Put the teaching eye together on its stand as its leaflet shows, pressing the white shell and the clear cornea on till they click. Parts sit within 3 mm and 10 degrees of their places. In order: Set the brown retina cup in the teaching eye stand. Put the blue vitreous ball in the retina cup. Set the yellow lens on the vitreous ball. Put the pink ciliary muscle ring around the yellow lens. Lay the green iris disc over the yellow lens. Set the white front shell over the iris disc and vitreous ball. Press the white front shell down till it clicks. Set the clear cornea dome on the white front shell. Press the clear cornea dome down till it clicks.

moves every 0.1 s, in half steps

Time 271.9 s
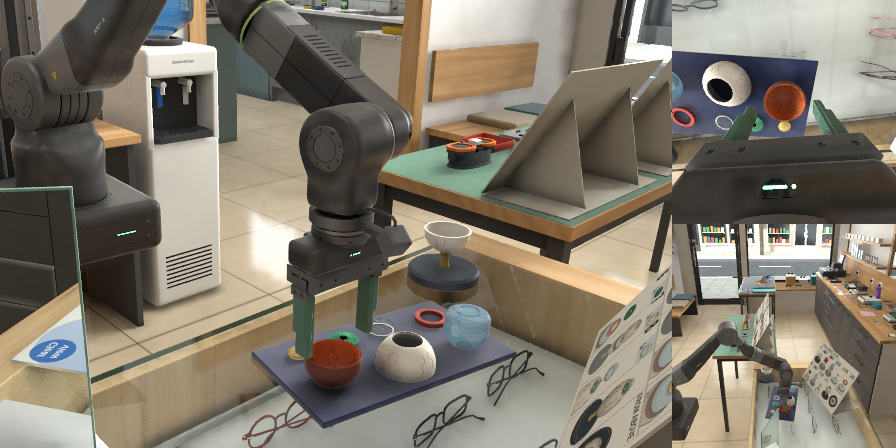C520 R503598426500600500426500433082e455483481

hold
hold
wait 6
R497510500
R497522500
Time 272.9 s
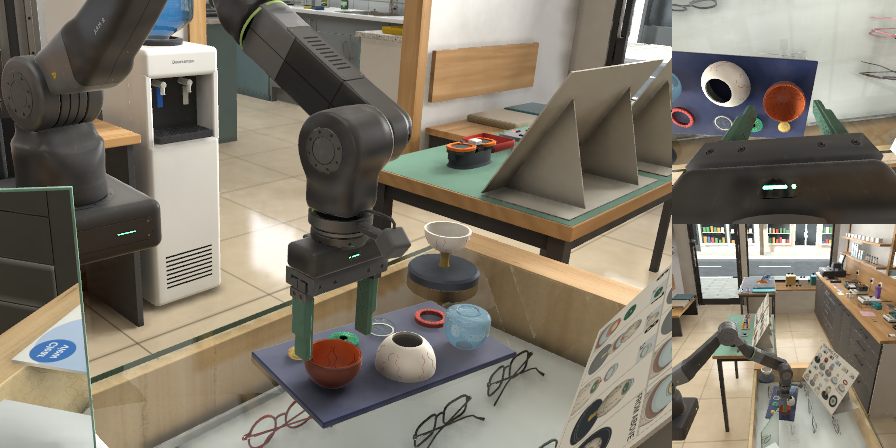C520 R503600426500600500426500433082e455483481

R497526500
R497520500
R497510500
R499502501
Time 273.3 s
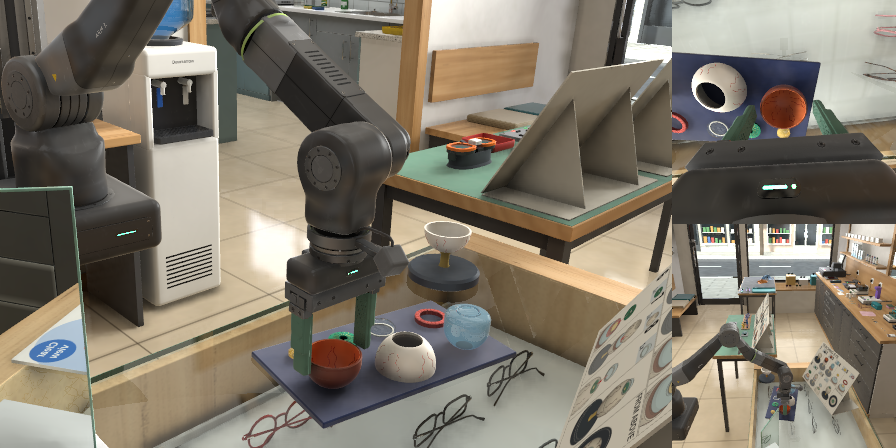C520 R503604426500600500426500433082e456486480

hold
hold
R497498500500500500483
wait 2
R499498501
hold
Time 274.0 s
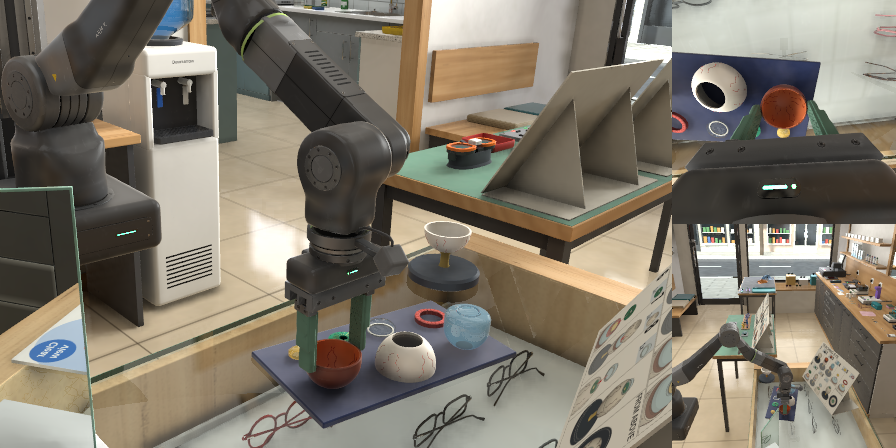C520 R503604426500600500426500433066e456486480

hold
R499498501499500499497
hold
hold
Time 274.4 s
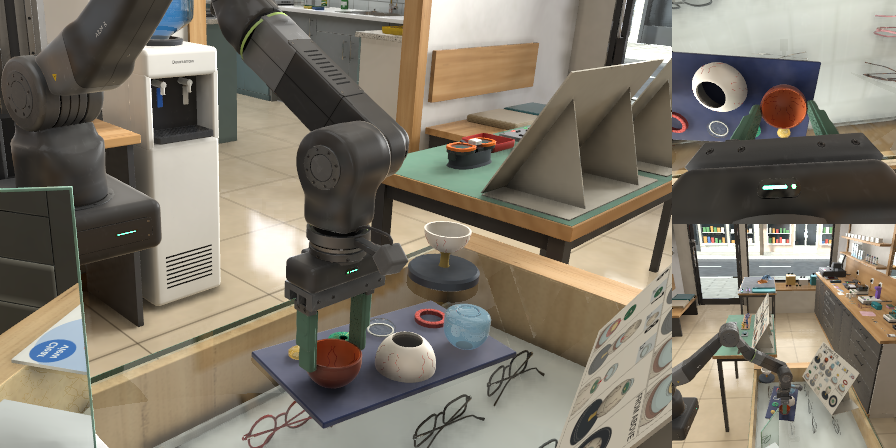C520 R503604426500600500426500433066e456485480

R500488503
R504476511
R518466534
R530462559
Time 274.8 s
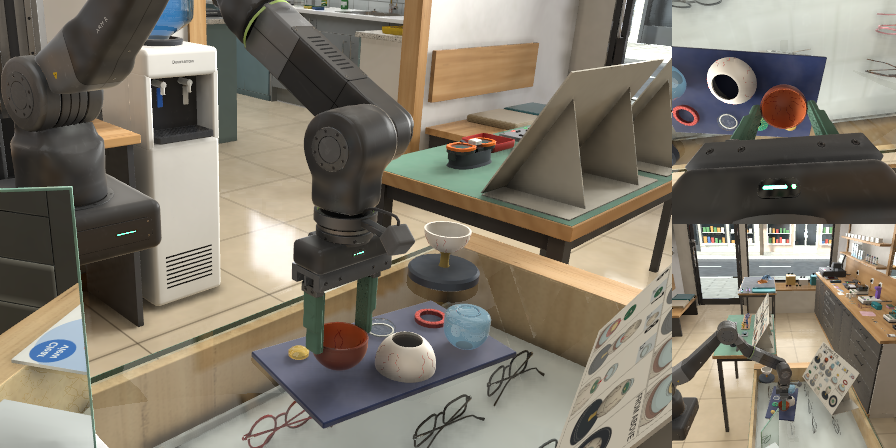C520 R505598431500600500426500433066e455483483

R542460580
R546464589
R551468593
R551470593
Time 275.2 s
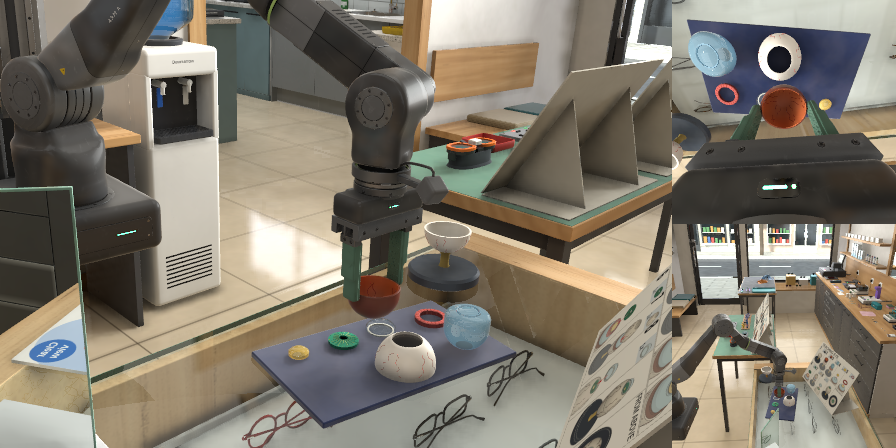C520 R516591450500600499426500433066e457477495

R550472595
R550472595
R551474596
R551476596
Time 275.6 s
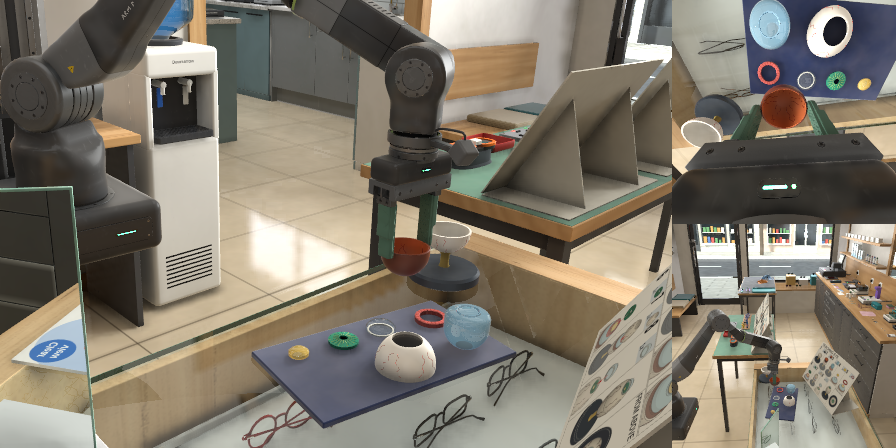C520 R528586471500600499426500433066e460475507

R551478596
R550478595
R551482593
R551484593
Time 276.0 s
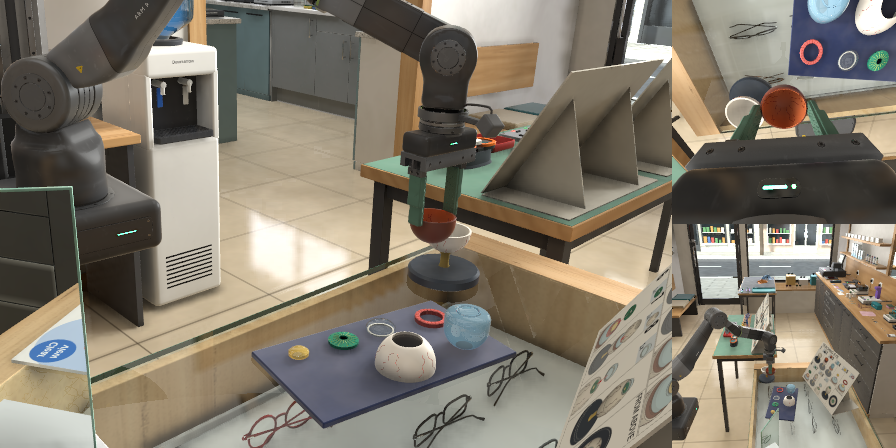C520 R538582489500600499426500433066e464476518

R548488591
R542494582
R530504559
R518508534
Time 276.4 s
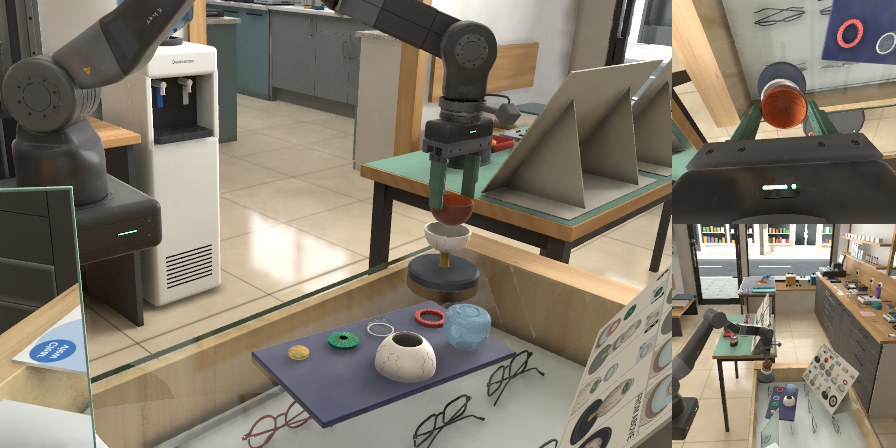C520 R548582507500600499426499433066e468479527

R505506512
hold
hold
hold
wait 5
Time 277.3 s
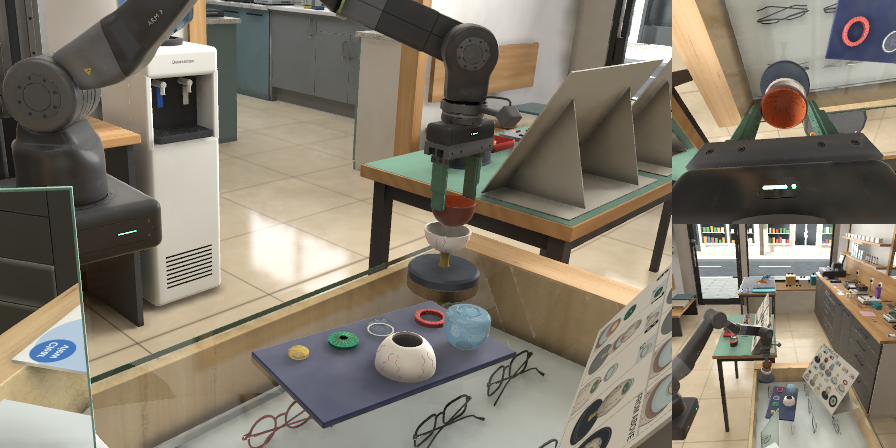C520 R548583507500600500426500433066e469480528

R493504502
R489512504
R492526503
R496536502
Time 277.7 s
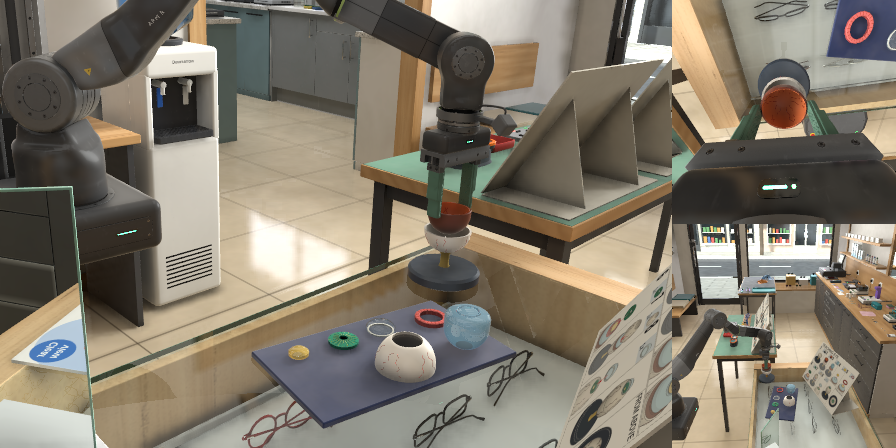C520 R547586508500600500426500433066e469481528

R499534499
R497522500
R497514500
R497510500
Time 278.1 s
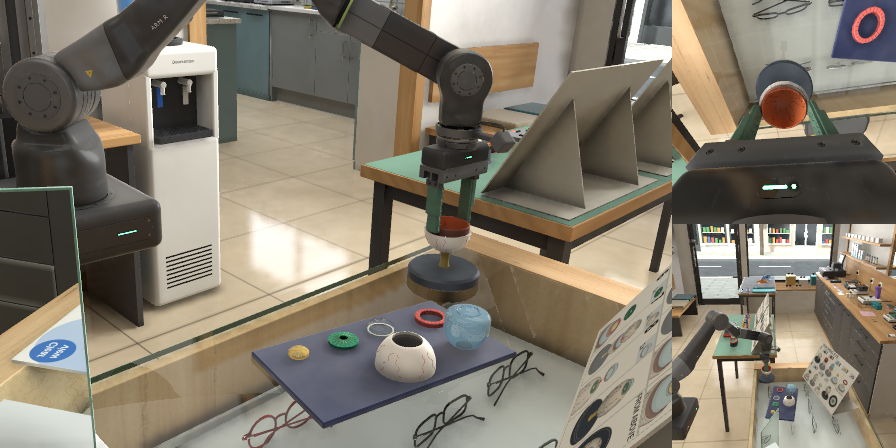C520 R547592508500600500426500433066e471483528

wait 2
R497498500
hold
R497498500500500500513
hold
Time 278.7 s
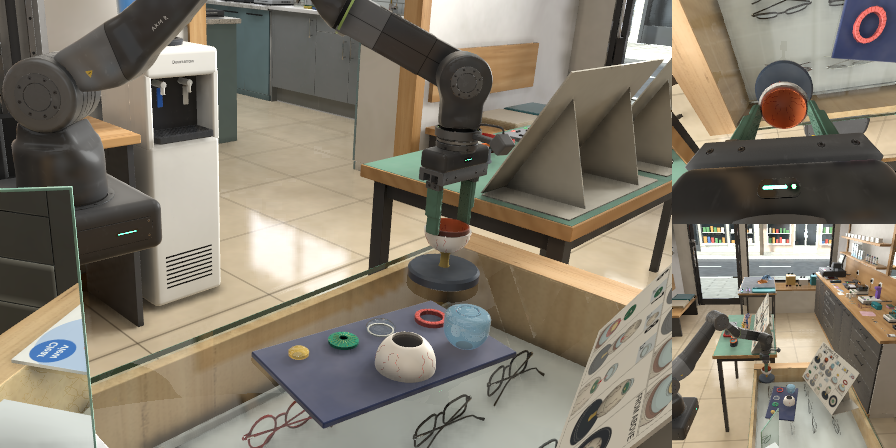C520 R547593508500600500426500433068e471484528

hold
hold
R497496500
R497486500
R497476495
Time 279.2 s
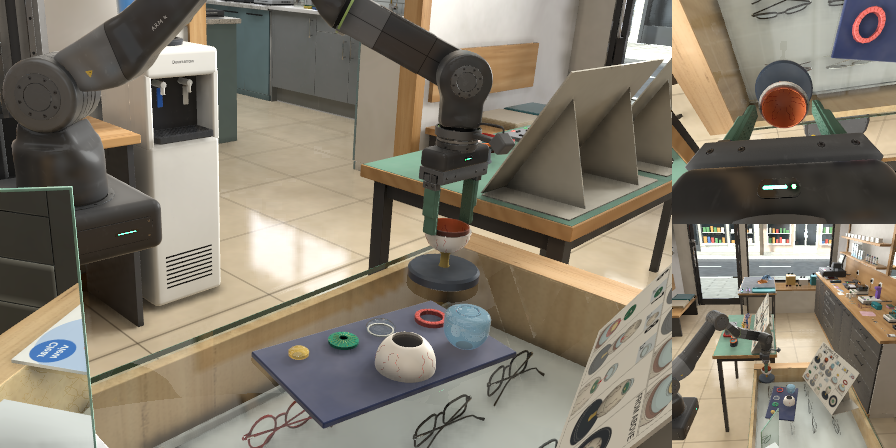C520 R547592508500600500426500433079e471483528

R497474473
R497480446
R497488419
R497494404
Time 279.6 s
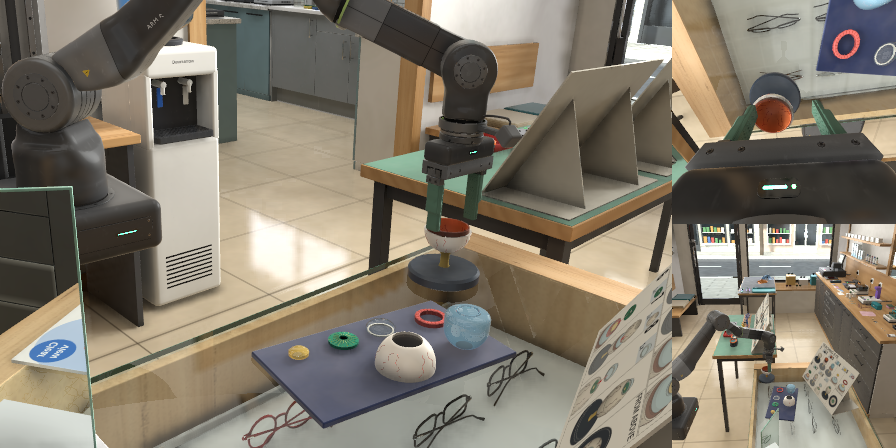C520 R547588497500600500426500433079e470483522

R495500397
R495502397
R495506397500500500500
R495508397
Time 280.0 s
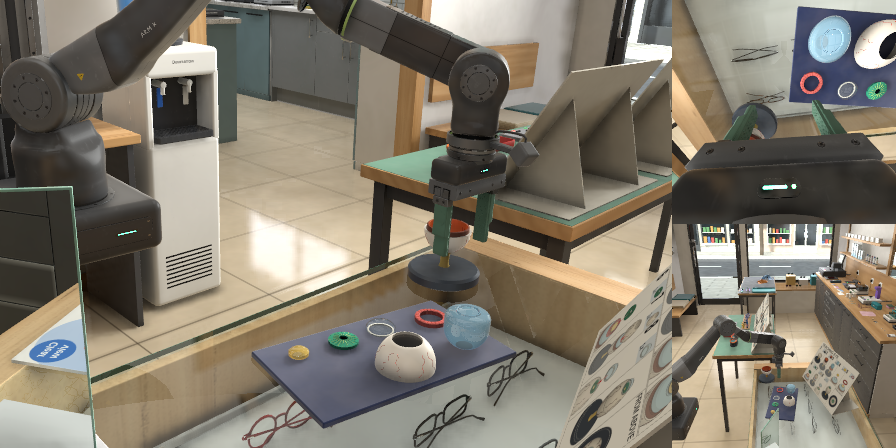C520 R547589475500600500426500433079e472488510

R495512397
R496514403
R495520421
R497520444
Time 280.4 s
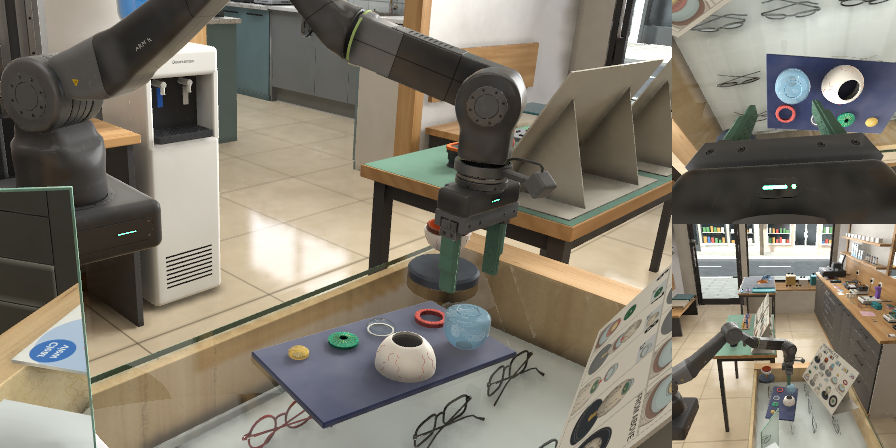C520 R546592454500600500426500433079e474496499

R498516469
R496508489
hold
R497498500
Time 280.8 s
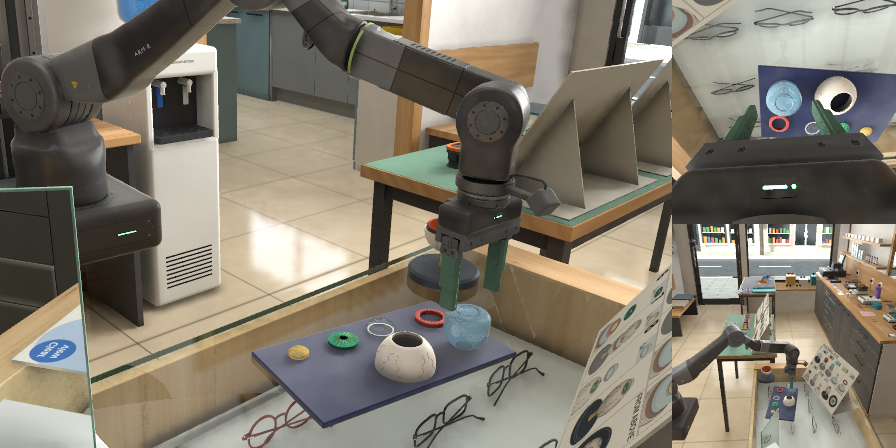C520 R546595450500600500426500433079e474499496

hold
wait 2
R497506500500500500495
R497516500
R497526500
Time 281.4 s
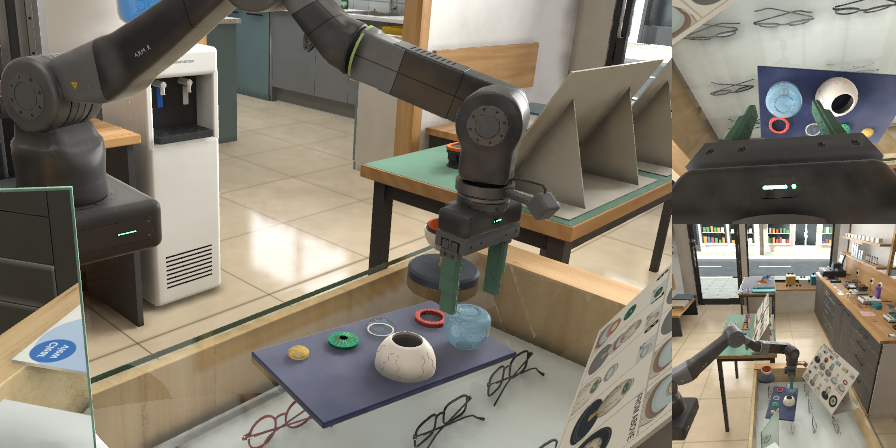C520 R546596450500600500426500433079e475500496

R497530500
R497524500
R497516500
hold
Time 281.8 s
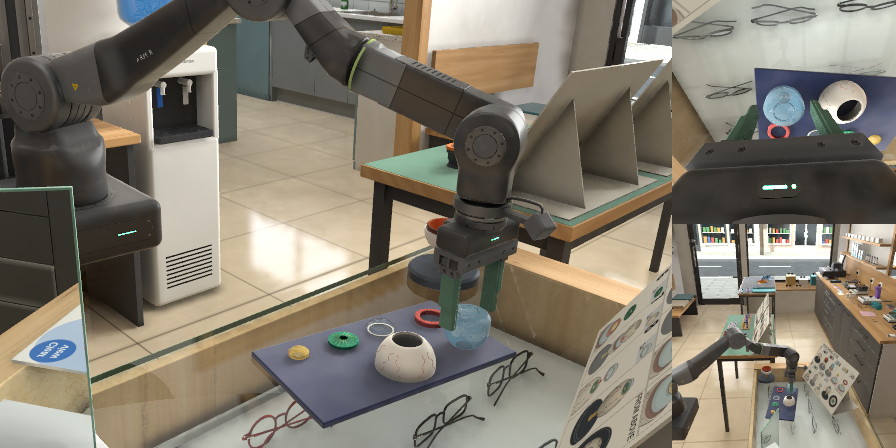C520 R546602450500600500426500433074e476503496

hold
hold
R497488500
R497478500
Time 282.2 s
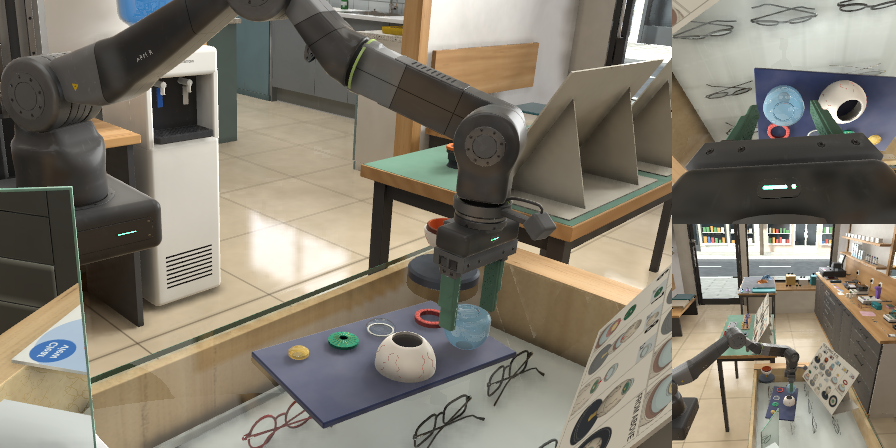C520 R546601450500600500426500433074e476502496

R497472500
R499472501
R499482501
R497492500
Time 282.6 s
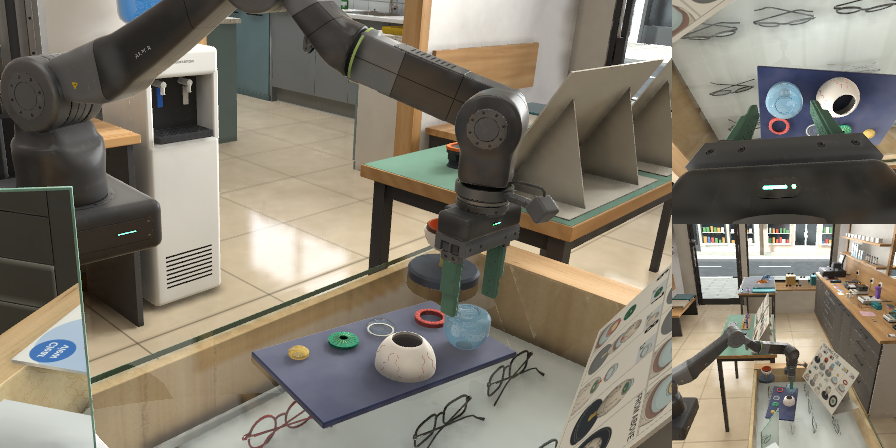C520 R546597450500600500426500433074e475500496

hold
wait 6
R499510499
R499522499
R497526500
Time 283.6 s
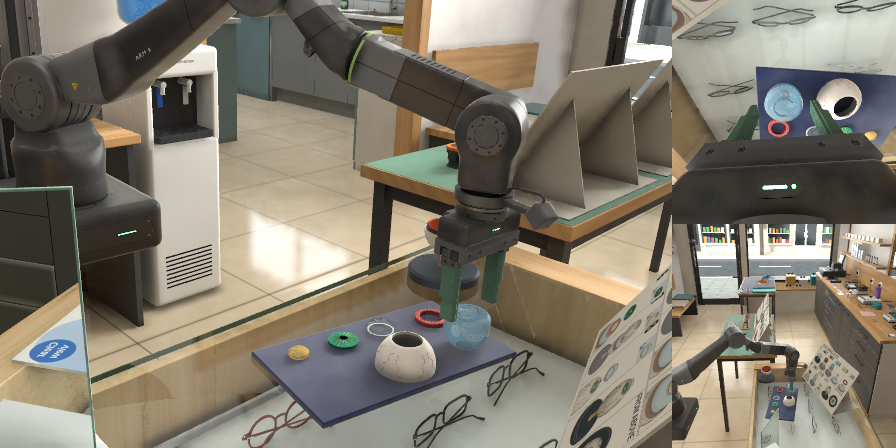C520 R546600450500600500426500433074e476501496

R497520500
R497510500
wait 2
R497498500500500500482
hold
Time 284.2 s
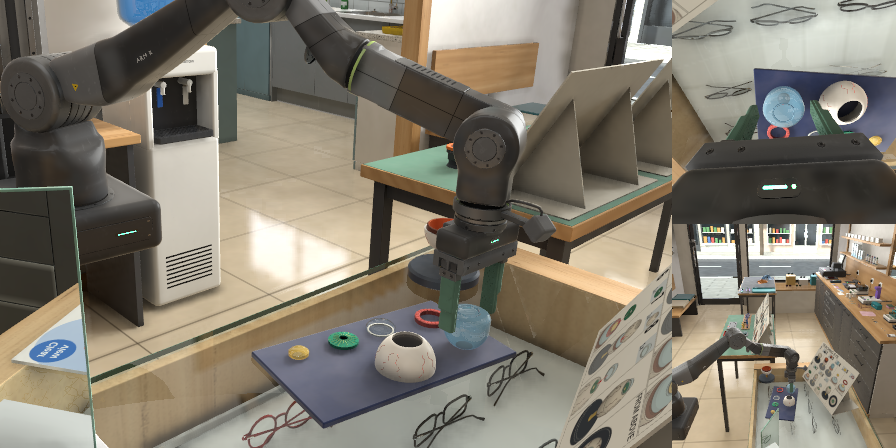C520 R546603450500600500426500433074e476503496

hold
hold
hold
hold
R499496501
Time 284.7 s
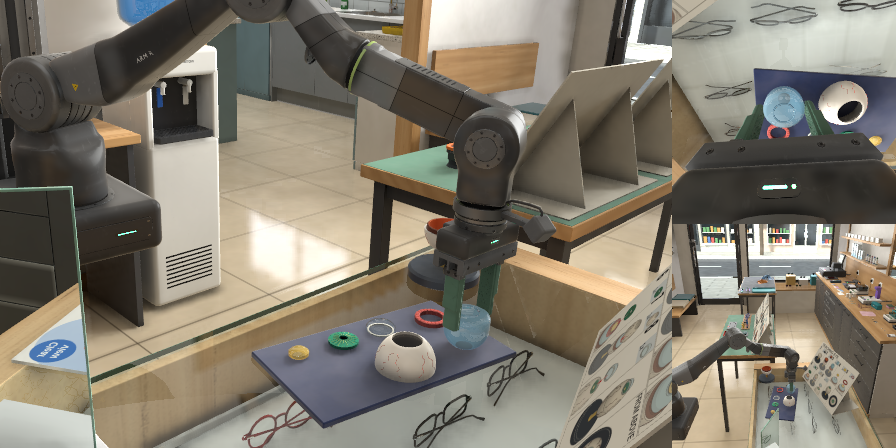C520 R546603450500600500426500433058e476503496

R497486503
R498474509501500499497
R498458533
R499446558
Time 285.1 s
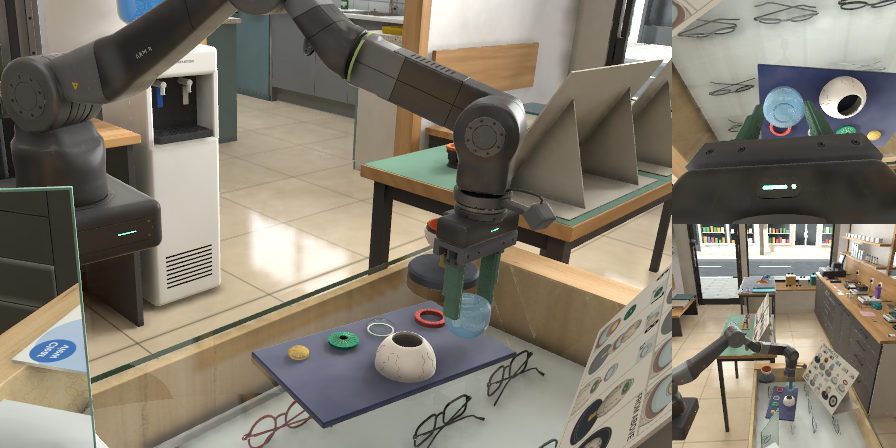C520 R546599451500600500426500433058e475499498

R501440581
R500444591
R499450598
R499452598
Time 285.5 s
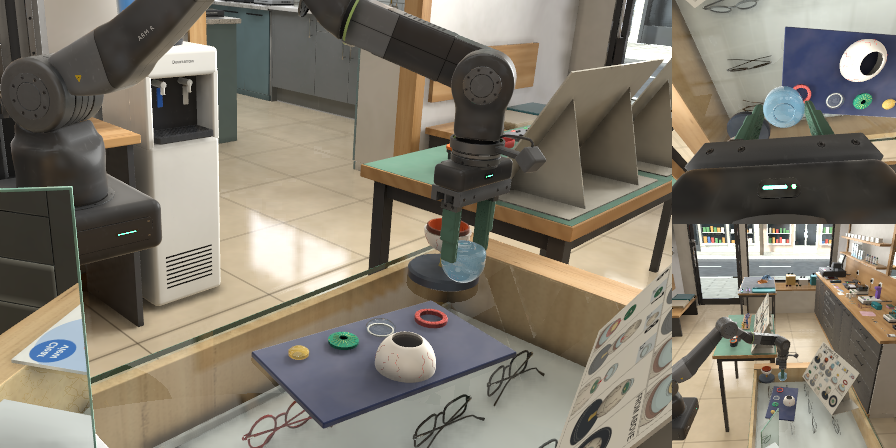C520 R547586472500600500426500433058e471487509

R499456601500500500500
R499460601
R499466603
R499474601
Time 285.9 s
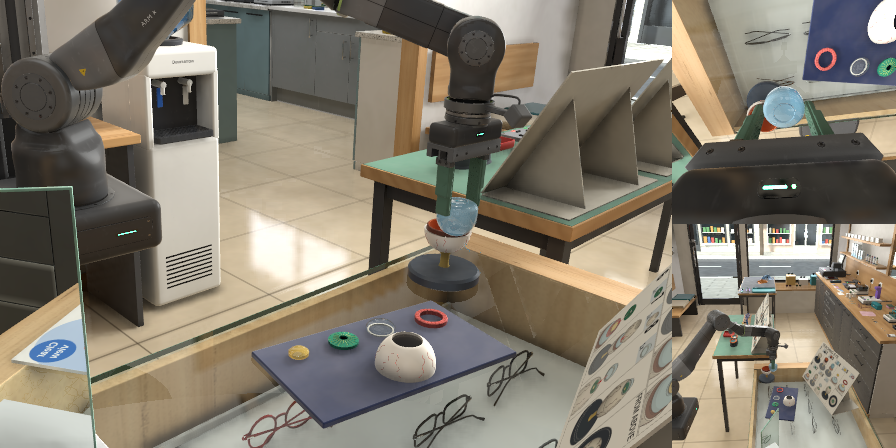C520 R547579491500600500426500433058e467479521

R499492582
R498508560
R498512533
R498506511
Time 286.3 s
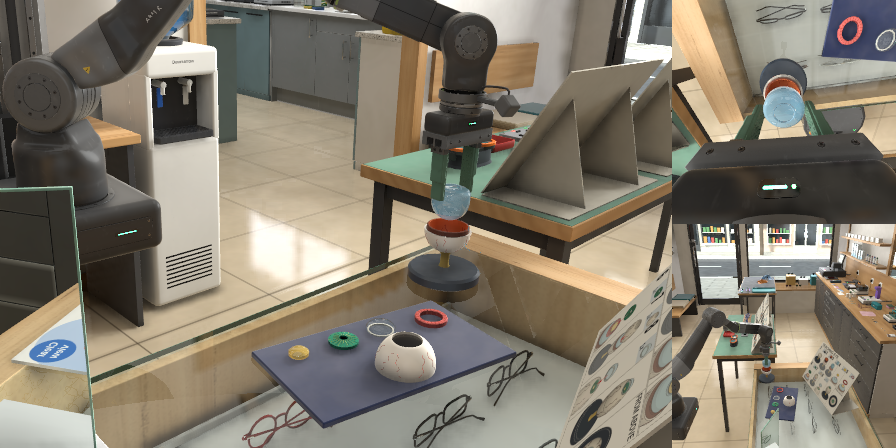C520 R547579508500600500426500433058e467478528

hold
hold
R497498500
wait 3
R499506499
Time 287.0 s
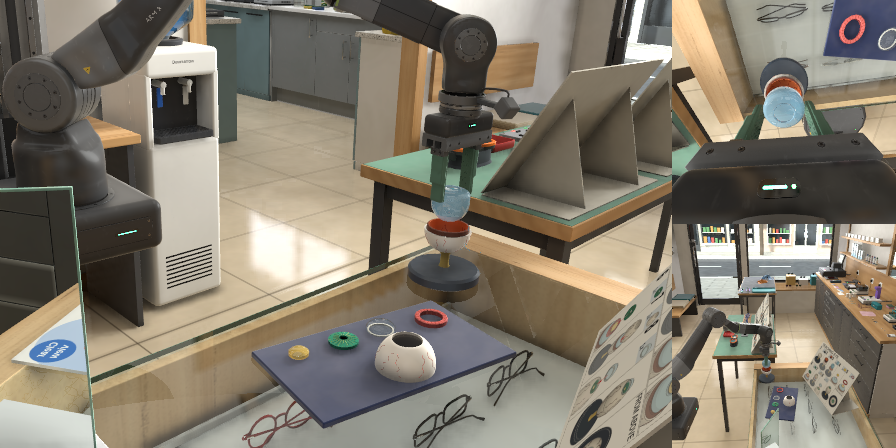C520 R547579508500600500426500433058e467478528

R499518499
R497532500
R497540500
R497534500
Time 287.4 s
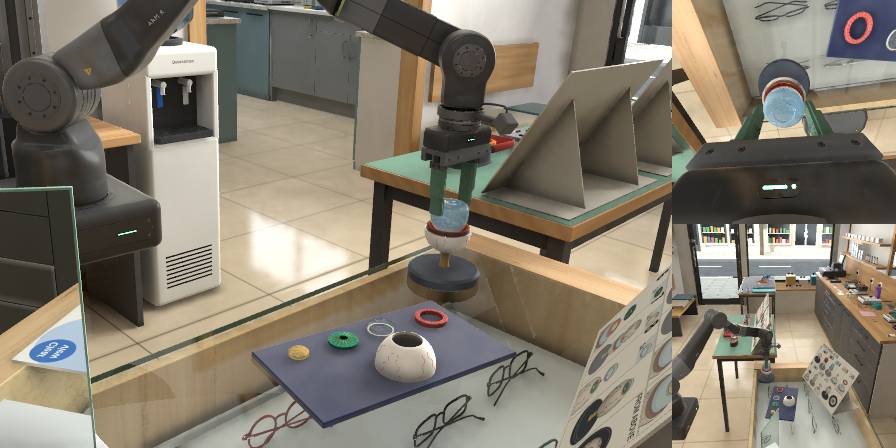C520 R547586508500600500426500433058e469481528

R497522500
R497514500
R497510500
R497504500
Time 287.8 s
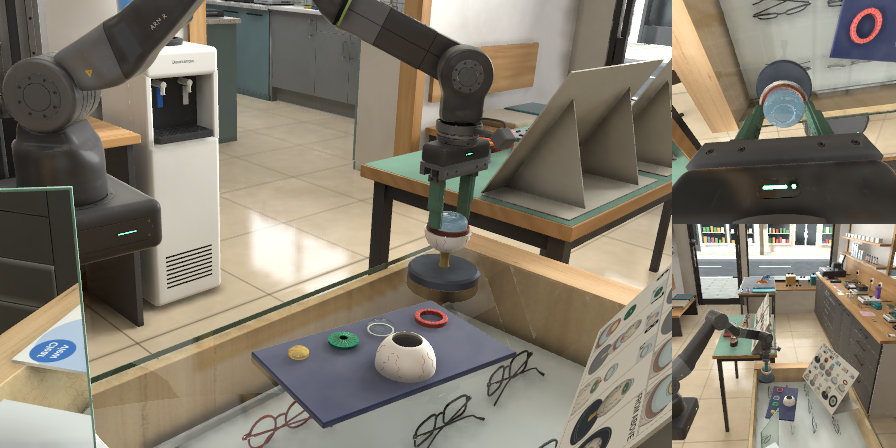C520 R547591508500600500426500433058e471483528

R497500500
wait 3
R497498500500500500513
hold
hold
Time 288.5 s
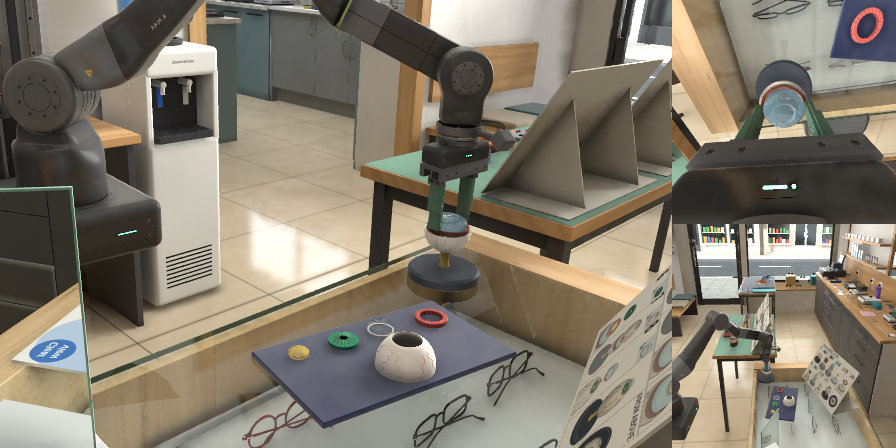C520 R547591508500600500426500433058e471483528

hold
hold
hold
R497490500
R497478500
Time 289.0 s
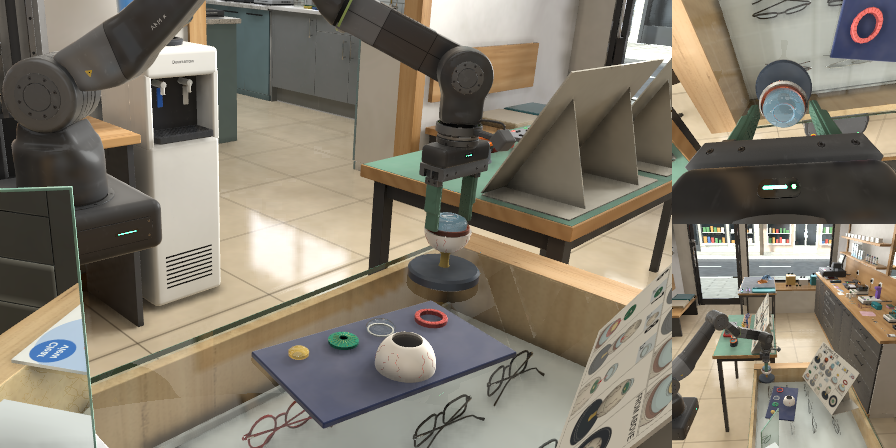C520 R547590508500600500426500433071e471483528

R493466493
R482458478
R465460458
R447474437
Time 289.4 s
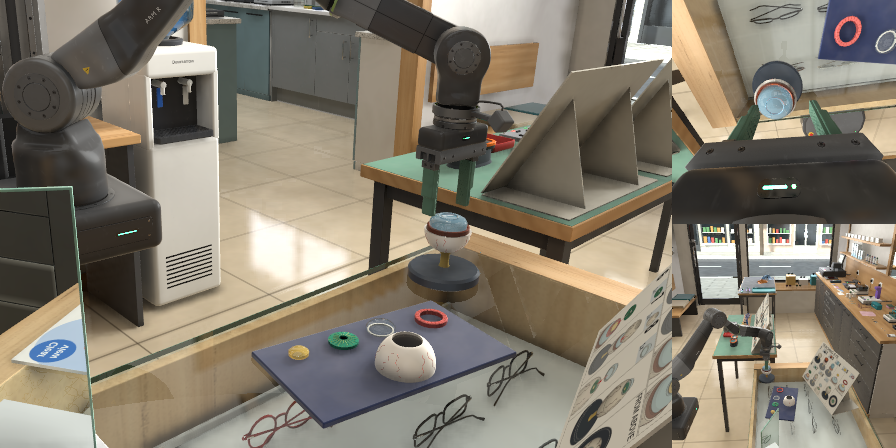C520 R544583503500600500426500433071e466478525

R434492423
R431504418
R431512418
R433516419
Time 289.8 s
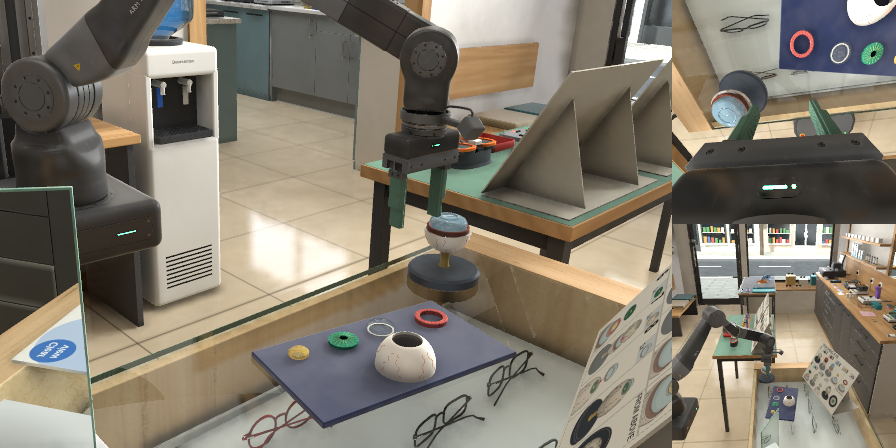C520 R531583488500600500426500433071e460472517

R431520421
R431524421
R434526420
R434528420
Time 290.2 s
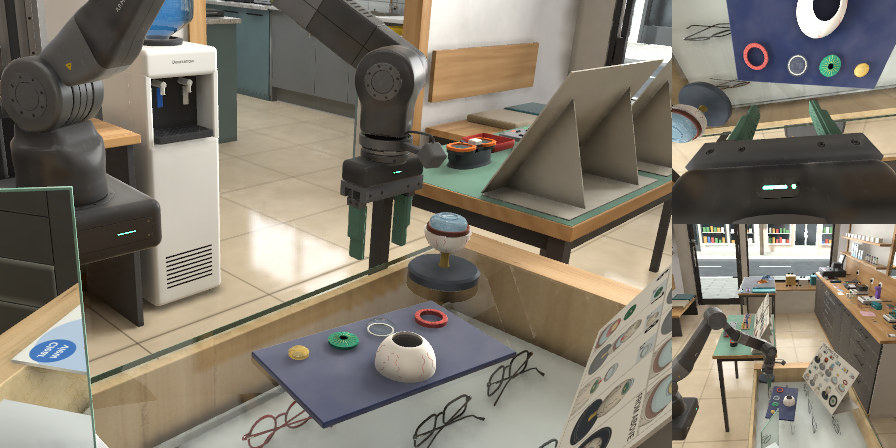C520 R517588471500600501426500433071e455471507

R433530422
R434532423
R436536425
R439540424
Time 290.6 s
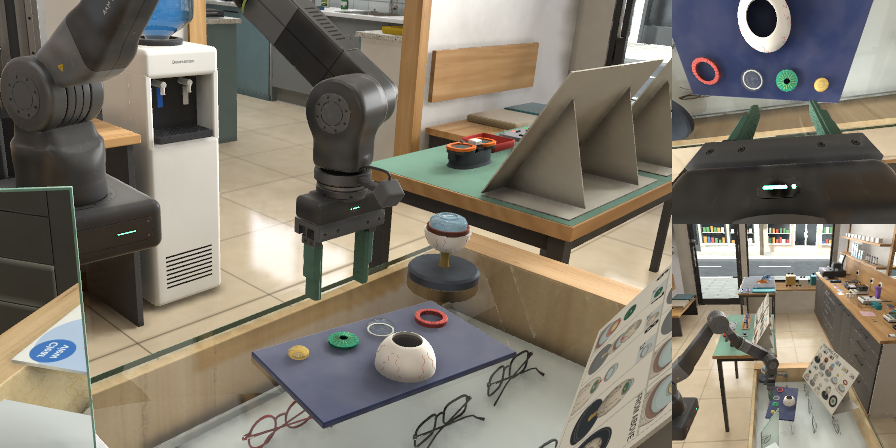C520 R502596451500600501426501433071e453472496

R444540434
R456538450
R473528470
R488516487
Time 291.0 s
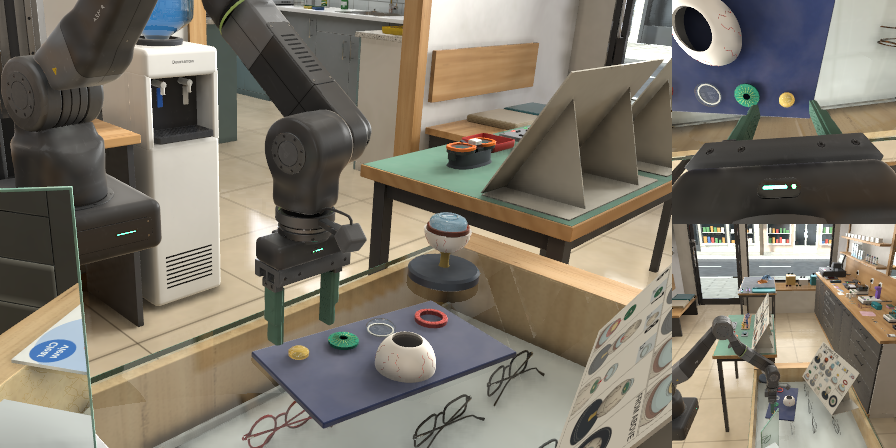C520 R492604440500600501426501433071e452477487

R496506496
hold
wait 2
R499498501500500500469
hold
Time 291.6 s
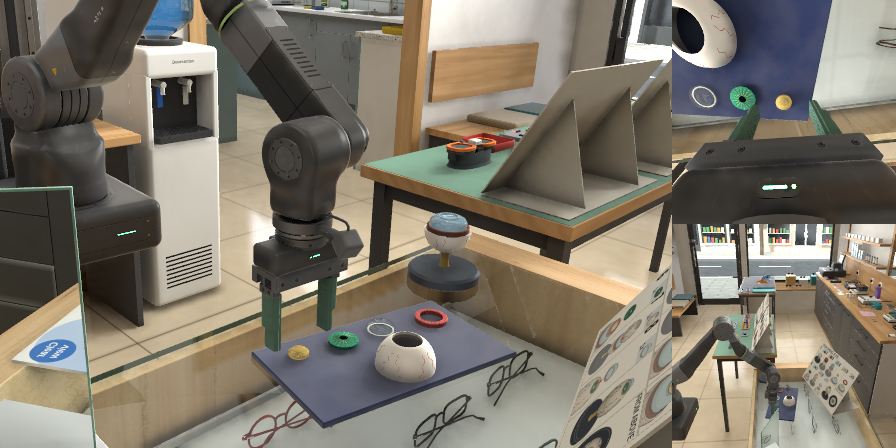C520 R492605439500600500426500433071e452477486

hold
hold
hold
hold
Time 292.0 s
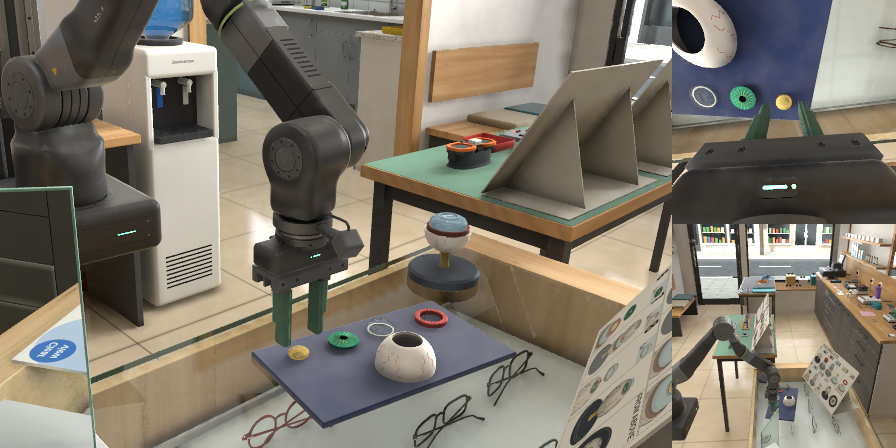C520 R492605439500600500426500433040e452477486

R499506501
R499518501
R499524501
R499524501
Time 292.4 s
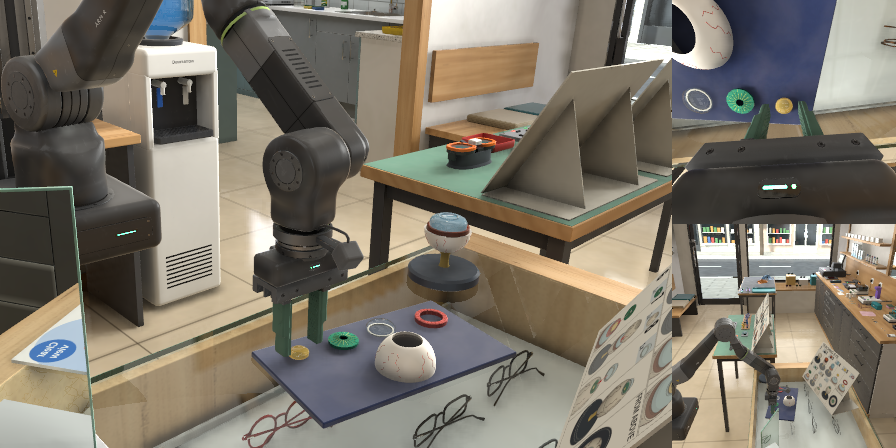C520 R492609440500600500426500433040e454479485

R499516501
hold
R497500500
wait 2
R499498501499500499483
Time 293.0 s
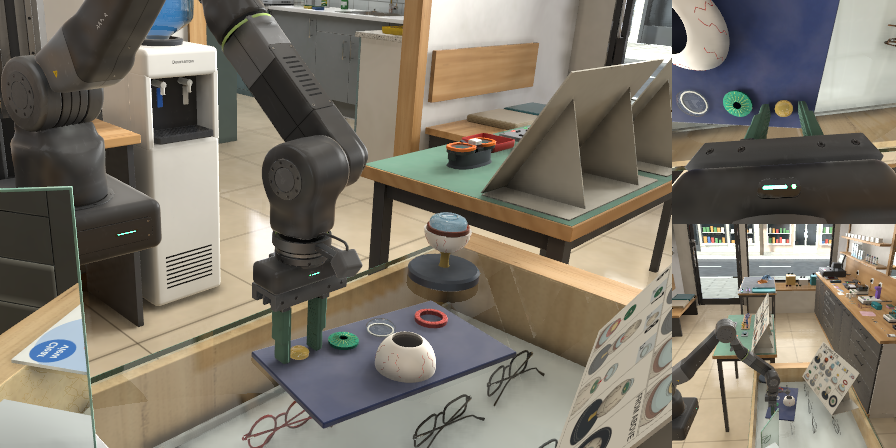C520 R492611440500600500426500433040e455481485

hold
R500498500500500500500
hold
R497498500500500500497
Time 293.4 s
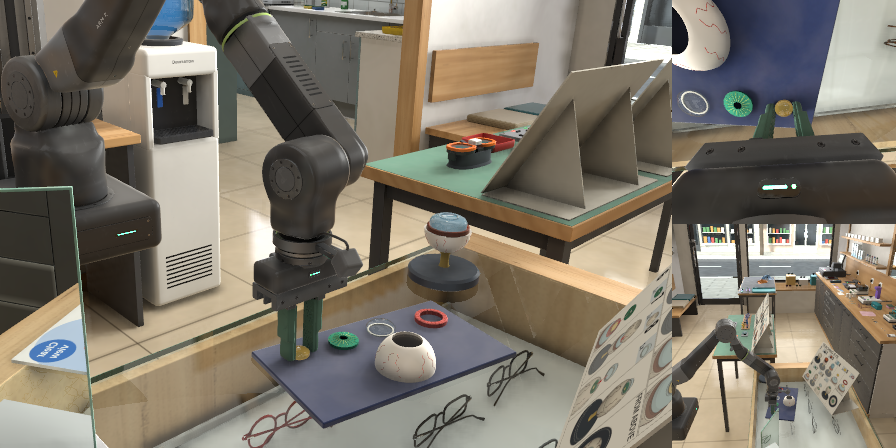C520 R492611440500600500426500433025e455481485

hold
R500492503
R503482505
R514468520
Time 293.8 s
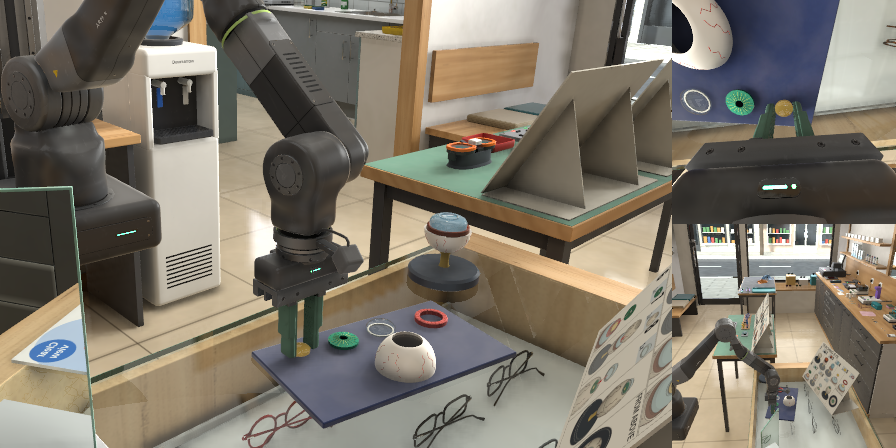C520 R492610440500600500426500433025e454479486

R531458543
R549454562
R557454574
R563456580
